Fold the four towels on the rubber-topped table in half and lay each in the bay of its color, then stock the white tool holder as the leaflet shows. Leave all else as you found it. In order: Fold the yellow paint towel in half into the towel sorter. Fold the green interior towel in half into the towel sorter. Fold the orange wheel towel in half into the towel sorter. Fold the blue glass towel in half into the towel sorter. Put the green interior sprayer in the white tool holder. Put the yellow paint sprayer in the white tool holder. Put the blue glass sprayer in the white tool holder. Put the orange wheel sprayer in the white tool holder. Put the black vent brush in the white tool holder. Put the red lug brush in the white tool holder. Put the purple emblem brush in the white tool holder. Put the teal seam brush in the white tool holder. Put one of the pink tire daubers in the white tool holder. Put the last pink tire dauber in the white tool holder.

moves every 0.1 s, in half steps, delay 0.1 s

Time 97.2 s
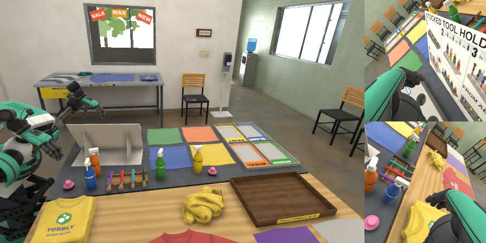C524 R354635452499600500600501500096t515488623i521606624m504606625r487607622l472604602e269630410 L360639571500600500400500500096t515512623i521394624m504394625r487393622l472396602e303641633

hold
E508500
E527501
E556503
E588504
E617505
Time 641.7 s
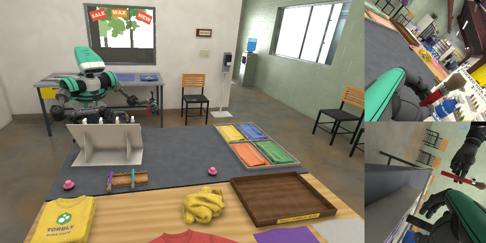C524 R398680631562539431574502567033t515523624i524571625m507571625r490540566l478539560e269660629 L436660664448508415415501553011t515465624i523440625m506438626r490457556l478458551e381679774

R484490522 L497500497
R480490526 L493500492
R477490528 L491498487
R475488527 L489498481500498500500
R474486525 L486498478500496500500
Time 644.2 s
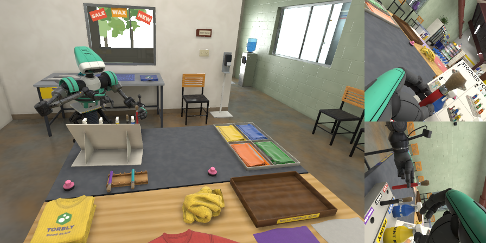C524 R363647633544567441590464525033t515523624i524571625m507571625r490540566l478539560e246649626 L418662635458510410409498542011t516465624i523439625m506438626r490457556l478458551e376680761

R473458454522516494500t500499500 L494508490
R473460454520516496500 L495506491e503498497
R476466457519514497500 L496504495501498502500e508496503
R480470462516510497500 L499504498e508494506
R485474471513508497500i500501500 L499500498500500500500
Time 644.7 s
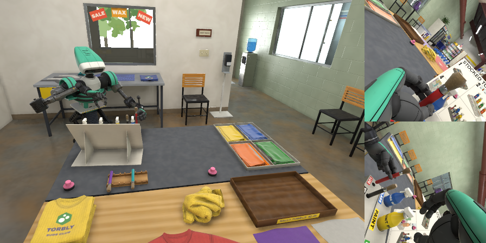C524 R356638622539576449590457505035t515522624i524572625m507572625r490540566l478539560e239643626 L417664633459511409409497541011t516465624i523439625m506438626r490457556l478458551e377679761

R490482479509506498500
R495490488504504499500
L500500500
R500500500
hold
hold
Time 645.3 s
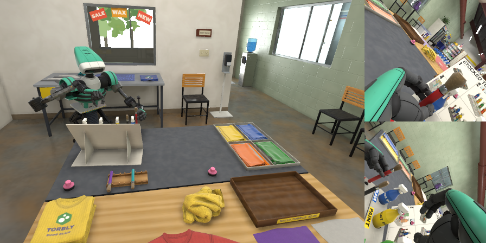C524 R354634618539578451589455499035t515522624i524572625m507572625r490540566l478539560e237641627 L417665633459511409409497541011t516465624i523439625m506438626r490457556l478458551e377679761

hold
L500502500
L500504500
L500504500499500498500
L499504498
L502506499499500498500
L502506499
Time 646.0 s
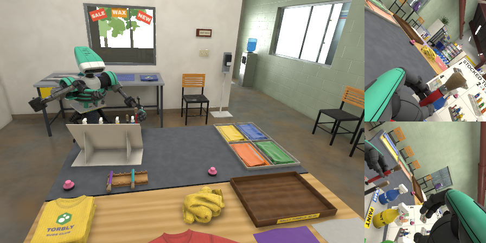C524 R354634618539578451589455499035t515522624i524572625m507572625r490540566l478539560e237641627 L417665633459511409409498541011t516465624i523439625m506438626r490457556l478458551e377679761

L500504500
L500502500499500498500
hold
L500500500
hold
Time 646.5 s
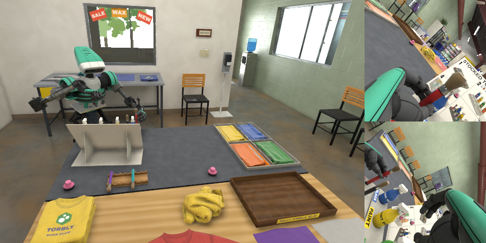C524 R354634618539578451589455499035t515522624i524572625m507572625r490540566l478539560e237641627 L417667632459510409409499541011t516465624i523439625m506438626r490457556l478458551e377679761

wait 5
L500502500
L500504500
L500506500
L498506501
L498506501
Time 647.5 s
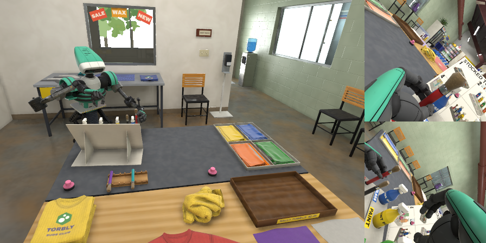C524 R354634618539578451589455499035t515522624i524572625m507572625r490540566l478539560e237641627 L417668632459510409409499541011t516465624i523439625m506438626r490457556l478458551e377679761

L501506502
L501506502
L500504500
L500506500
L498506501
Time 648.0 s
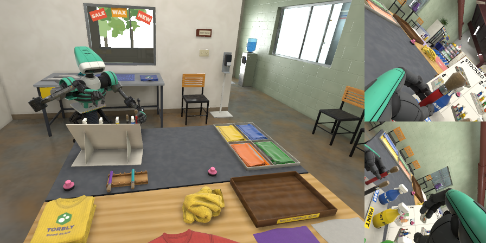C524 R354634618539578451589455499035t515522624i524572625m507572625r490540566l478539560e237641627 L417670632459510409409499541011t516465624i523439625m506438626r490457556l478458551e377679761

hold
hold
L500498500
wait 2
L500500500
L500502500
L500504500
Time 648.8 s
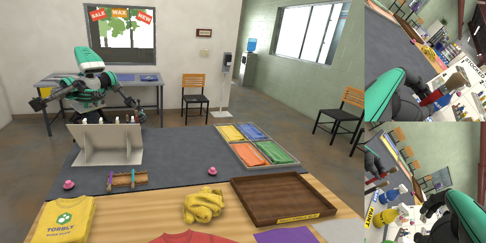C524 R354634618539578451589455499035t515522624i524572625m507572625r490540566l478539560e237641627 L417670632459510409409499541011t516465624i523439625m506438626r490457556l478458551e377679761

L498504501
L498506501
L500508500
L500510500
L500510500
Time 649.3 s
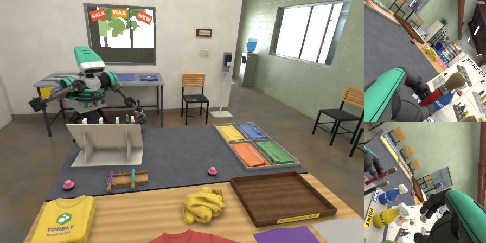C524 R354634618539578451589455499035t515522624i524572625m507572625r490540566l478539560e237641627 L417672632459510409409499541011t516465624i523439625m506438626r490457556l478458551e376680761

L500510500
L498510501
L498510501
L500512500
L500510500
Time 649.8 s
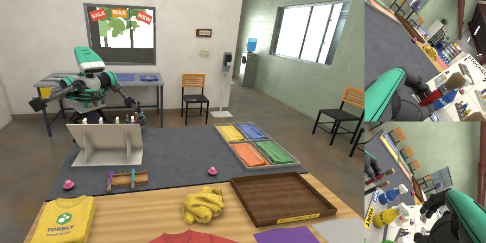C524 R354634618539578451589455499035t515522624i524572625m507572625r490540566l478539560e237641627 L417675633459510409409499541011t516465624i523439625m506438626r490457556l478458551e376680761

L500510500
L500510500
L498508501
L498506501
L500506500t500488496m500504499
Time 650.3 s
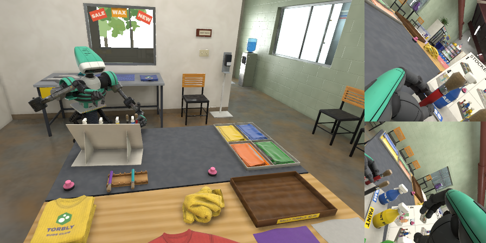C524 R354634618539578451589455499035t515522624i524572625m507572625r490540566l478539560e237641627 L417678633459510409409499541011t516465624i523439625m506438626r490457556l478458551e375681761

L499504498
hold
hold
Lt501494498i500503499m500503499
Lt501500500i500501500m500501500
Lt500501500i500499500m500499500
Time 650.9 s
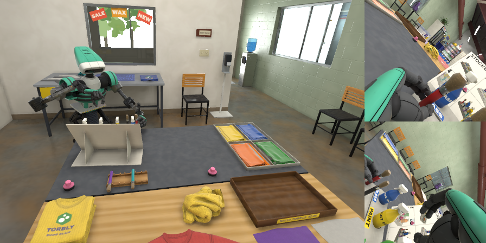C524 R354634618539578451589455499035t515522624i524572625m507572625r490540566l478539560e237641627 L417679633459510409409499541011t515465624i523439625m507438626r490457555l478458551e375681761

Lt500501500i500498500m500498500
Lt500501500i500497500m500497500
Lt500502500i500497500m500497500
Li500499500
hold
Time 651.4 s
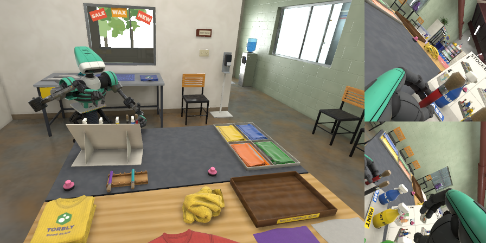C524 R354634618539578451589455499035t515522624i524572625m507572625r490540566l478539560e237641627 L417679633459510409409499541017t515467624i523436625m507435626r490457555l478458551e375681761

L500500500t500504500i500498500m500498500r500501502l500501502
Lt500504500m500499499r500502505l500502504
Lt500504500r500502509
Lr500501508l501501505
Lt500503500i500497500m499498500r500501506
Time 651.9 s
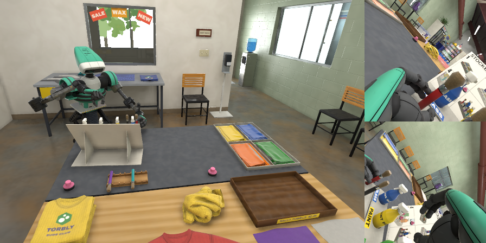C524 R354634618539578451589455499035t515522624i524572625m507572625r490540566l478539560e237641627 L417679633459510409409499541024t515473624i523433625m507433625r490460562l478460555e375681761

L498498501r499500507l501500504
Lt500502500
hold
L500498500r500500502
L501496502r500500502
L502494506l500501500
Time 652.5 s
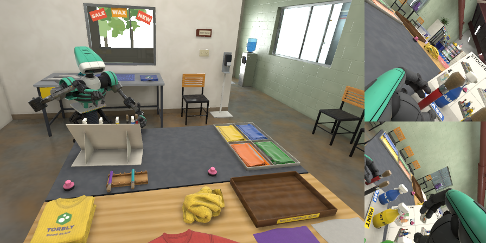C524 R354634618539578451589455499035t515522624i524572625m507572625r490540566l478539560e237641627 L417679633459510409409499541029t515475624i523431625m506431625r490460570l479461560e375681761

L505492512500500500500r501500500
L507490518r500500498
L511488522
L512488526r500500498
L515488529r500500498
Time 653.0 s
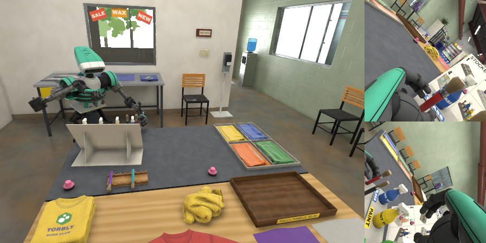C524 R354634618539578451589455499035t515522624i524572625m507572625r490540566l478539560e237641627 L419677636459510409409499541030t515475624i523431625m506431625r490460570l479461560e376681764

L515486532r500500498e512496529
L513484534r500500498
L509482532r500500498
L507484529
L502482527502500499500
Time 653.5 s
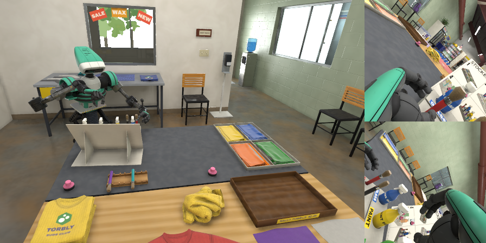C524 R354634618539578451589455499035t515522624i524572625m507572625r490540566l478539560e237641627 L423673644459510409409499541030t515475624i523431625m506431625r490460567l479462560e379680771

L498480525503502497500
L495478525505502493500t500501500m500499500
L491476523506502489500
L487474522509502486500
L484470522512504484500
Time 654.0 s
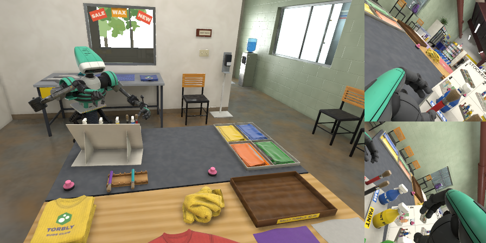C524 R354634618539578451589455499035t515522624i524572625m507572625r490540566l478539560e237641627 L423668651459516410409502542030t515476624i523431625m506430625r490460567l479462560e381679779

L482468521515504481500
L482468521517504480500l500499500
L479468521518504479500
L477466520519506476500
L477466520520506474500t500501500i500499500
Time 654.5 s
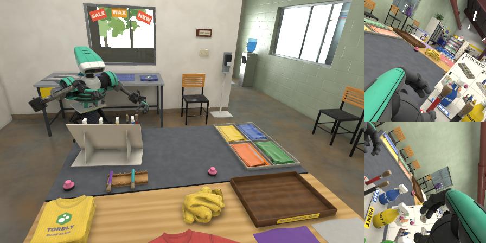C524 R354634618539578451589455499035t515522624i524572625m507572625r490540566l478539560e237641627 L418661658461535415412512545031t515476624i523431625m506430625r490460567l479461559e384676785

L477468520520504474500
L477468520520504474500
L477468520522506476500
L479470518520506477500m500499500
L479474516517504480500
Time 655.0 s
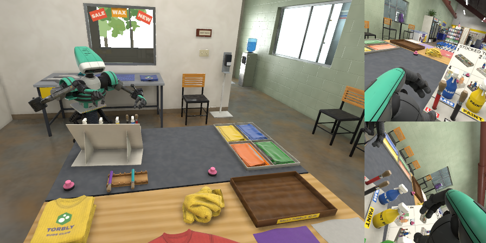C524 R354634618539578451589455499035t515522624i524572625m507572625r490540566l478539560e237641627 L413653664470558425418525552032t515477624i523430625m506430625r490460567l479461559e389668788

L480476517517504480500
L480476517517504480500
L479476518517504480500i500499500
L479476521517504480500e514468509
L479476521517504480500
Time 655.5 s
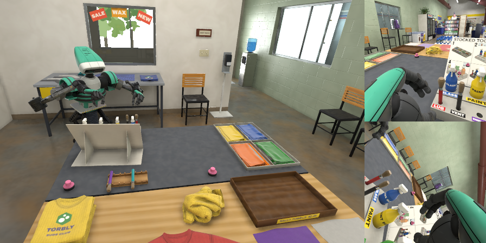C524 R354634618539578451589455499035t515522624i524572625m507572625r490540566l478539560e237641627 L408647669481574436426532559033t515477624i523429625m506429625r490460567l479461559e393662789

L477476520518504479500
L476476518518506479500t500501500
L477476520517506477500
L477478520517504477500
L477480520518504479500
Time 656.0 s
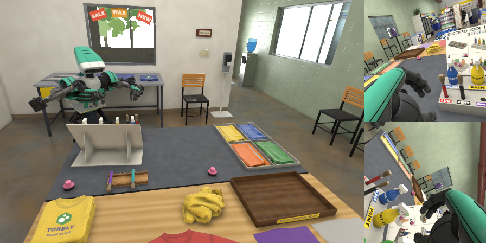C524 R354634618539578451589455499035t515522624i524572625m507572625r490540566l478539560e237641627 L403641675495586449435537567034t515477624i523429626m506429625r490460567l479461559e396654790

L479480518517504480500m500499500
L479482516515504481500
L482484516515504484500
L483484514514502485500
L485486510512502487500i500499500
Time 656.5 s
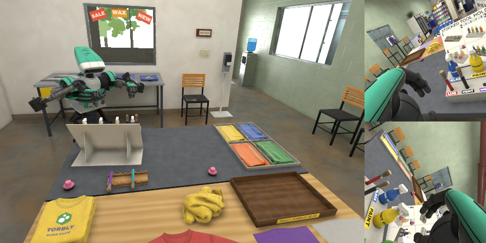C524 R354634618539578451589455499035t515522624i524572625m507572625r490540566l478539560e237641627 L398637681511592462445538575034t514478624i523429626m506428625r490460567l479461559e398648788

L487490509509502489500
L491492508506502492500
L494494505505502493500
hold
hold
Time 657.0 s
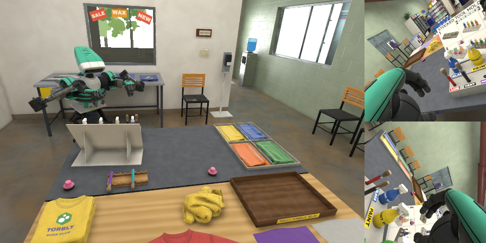C524 R354634618539578451589455499035t515522624i524572625m507572625r490540566l478539560e237641627 L395634683520593468450537578035t514478624i523428626m506428625r490460567l479461559e398644787

hold
B499499501
B497495502
B493490504
B488485507
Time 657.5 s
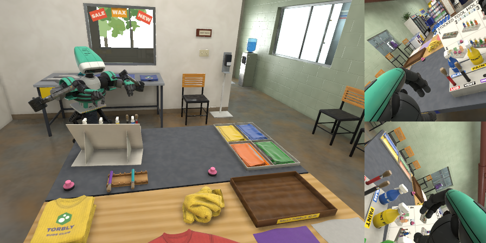C524 R354634618539578451590456499035t515522624i524572625m507572625r490540566l478539560e237641626 L395635684520593469450537578035t514478624i523428626m506428625r490460567l479461559e397644786

B485480509
B482476511
B478472513
B475467515
B474463516
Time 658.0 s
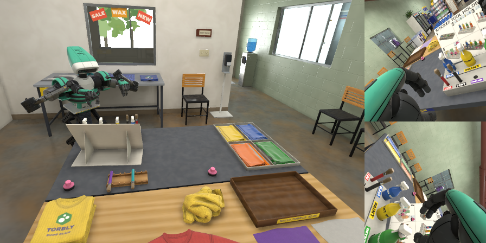C524 R343635616541578453590456503035t515522624i524572625m507572625r490540566l478539560e227641621 L382635684521593469447537576035t514478624i523428626m506428625r490460567l479461559e382644787

B472461517
B469459518
B468457520
B468456520
B467456520
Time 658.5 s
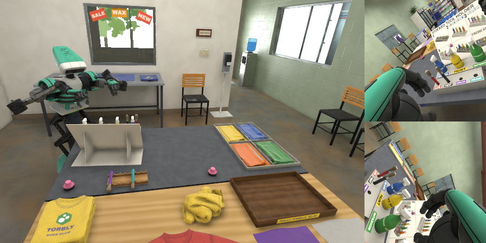C524 R326634613544578456589455509035t515522624i524572625m507572625r490540566l478539560e211641610 L359634683523593471442537572035t514478624i523428626m506428625r490460567l479461559e354644786

B467456520
B468457519
B470459518
B471461518
B473463517
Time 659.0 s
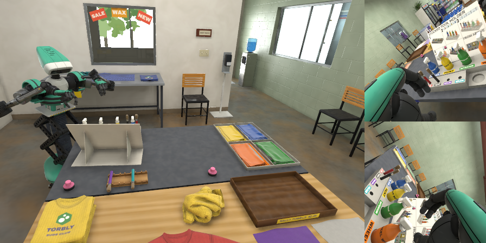C524 R308634608547578459588455516035t515522624i524572625m507572625r490540566l478539560e193641597 L336634680526593473437537568035t514478624i523428626m506428625r490460567l479461559e323644783

B475467515
B478471513
B482475511
B485480509
B488485507
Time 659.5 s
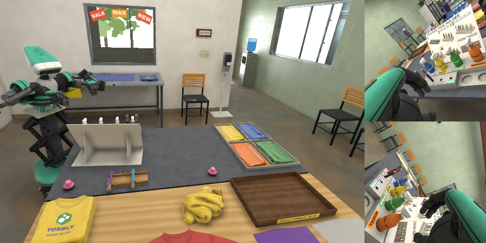C524 R296634604549578462587455520035t515522624i524572625m507572625r490540566l478539560e181641586 L320634677527593474433537565035t514478624i523428626m506428625r490460567l479461559e301644779

B492490505
B497495502
B500496501
B502491501
B503484503
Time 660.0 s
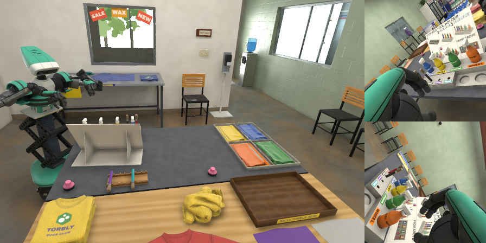C524 R294634603549578462587455521035t515522624i524572625m507572625r490540566l478539560e178641583 L317634677527593474432537564035t514478624i523428626m506428625r490460567l479461559e295644777

B504476504
B506468505
B507461507
B509455509
B510449510
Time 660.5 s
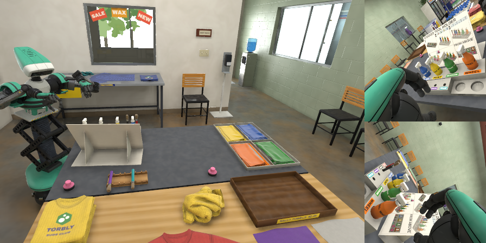C524 R292634589550578463586455523035t515522624i524572625m507572625r490540566l478539560e177641568 L314634663528593475431537562035t514478624i523428626m506428625r490460567l479461559e290644765

B511444510
B511439511
B512435512
B513433512
B513431512
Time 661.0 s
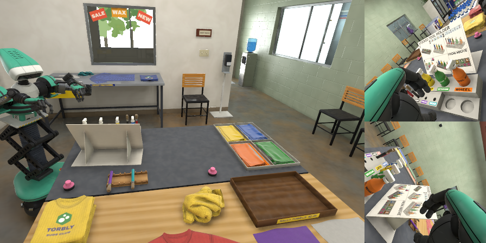C524 R290634561552578465585455527035t515522624i524572625m507572625r490540566l478539560e176641537 L309634636529593476429537559035t514478624i523428626m506428625r490460567l479461559e282644738

B513430513
B514430513
B514430512
B513432512
B512435512
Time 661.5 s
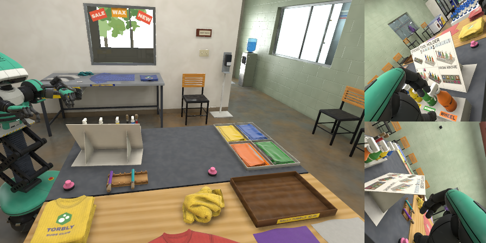C524 R290634528553578468584455530035t515522624i524572625m507572625r490540566l478539560e177641499 L305634603530593478426537556035t514478624i523428626m506428625r490460567l479461559e273644704

R499498503 B512439511
B511443511
B510449510
B508454508
B507461507
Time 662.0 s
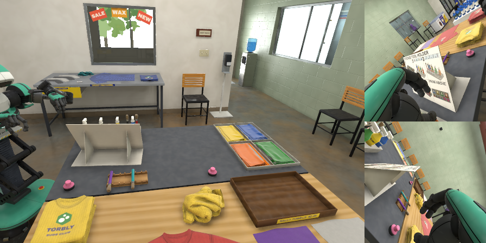C524 R290635501555578470583455534035t515522624i524572625m507572625r490540566l478539560e179641467 L303634577531593479424537553035t514478624i523428626m506428625r490460567l479461559e266644676

B506468506
B505475504
B503483503
B501491502
B501495501
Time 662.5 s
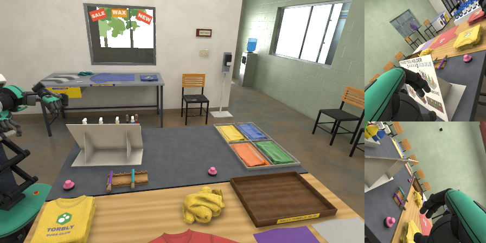C524 R291635488555578471582455535035t515522624i524572625m507572625r490540566l478539560e180641450 L302634565531593480423537552035t514478624i523428626m506428625r490460567l479461559e263644662

B502493502
B504487504
B507479506
B510471507
B511464509
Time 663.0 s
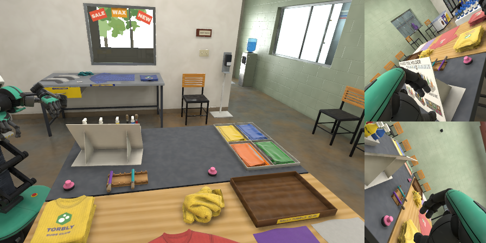C524 R293634484555578472582455537035t515522624i524572625m507572625r490540566l478539560e182641444 L303634560531593479422537550035t514478624i523428626m506428625r490460567l479461559e263644656

B513458512
B515452514
B517447515
B519443516
B520439517
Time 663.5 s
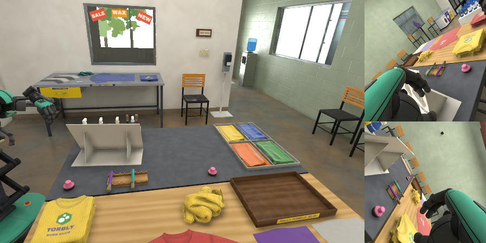C524 R299634463557578475580455540035t515522624i524572625m507572625r490540566l478539560e190641420 L305634540532593481420537547035t514478624i523428626m506428625r490460567l479461559e261644635

B521435518
B521433518
B522432518
B522432519
B522432519
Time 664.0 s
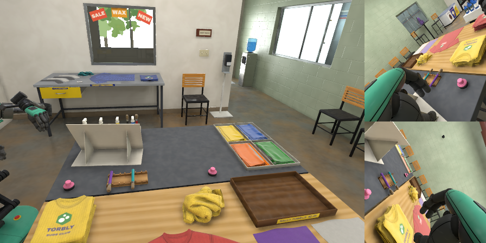C524 R310634434558578479577455546035t515522624i524572625m507572625r490540566l478539560e204641385 L311634512534593484417537541035t514478624i523428626m506428625r490460567l479461559e260644605

B522433518
B521436518
B520439517
B518442516
B517447515
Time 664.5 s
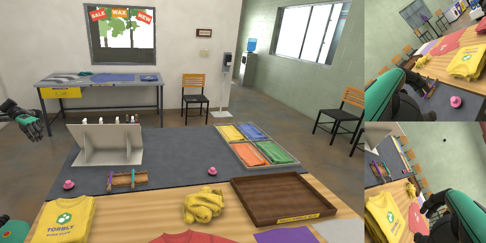C524 R323634407560578483574455551035t515522624i524572625m507572625r490540566l478539560e221641351 L319634485534593486414537535035t514478624i523428626m506428625r490460567l479461559e262644574

B515453513
B514458511
B511464510
B509471508
B507479506
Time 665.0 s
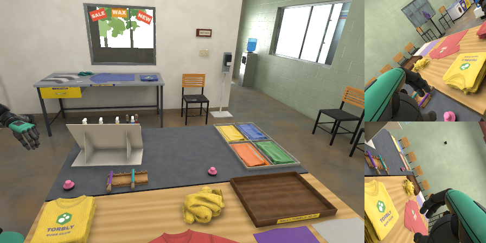C524 R333635390560579485571455554035t515522624i524572625m507572625r490540566l478539560e234641328 L325635467535593488413537531035t514478624i523428626m506428625r490460567l479461559e264644552

B505486504
B502493502
B502496503
B507495509
B514491517
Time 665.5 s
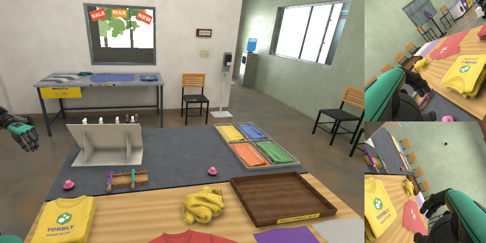C524 R336634387561578486570455555035t515522624i524572625m507572625r490540566l478539560e239641321 L327634464535593488412537530035t514478624i523428626m506428625r490460567l479461559e265644547

B520486524
B525482531
B530479538
B533476542
B536474546
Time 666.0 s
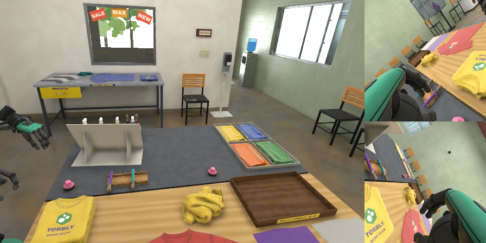C524 R355634395562578493564455563035t515522624i524572625m507572625r490540566l478539560e263641319 L337634470536593492409537520035t514478624i523428626m506428625r490460567l479461559e266644546

B539473548
B540472549
B539473549
B538474547
B535475543
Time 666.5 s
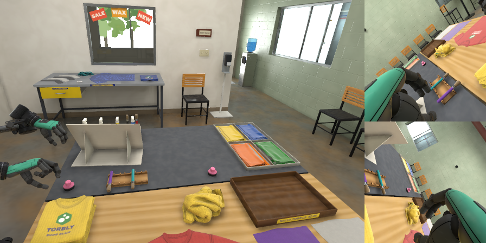C524 R383635411562578504551455573035t515522624i524572625m507572625r490540566l478539560e305641320 L352634482537593499407537503035t514478624i523428626m506428625r490460567l479461559e269644543

B531477539
B527481534
B522484528
B516488521
B510493513
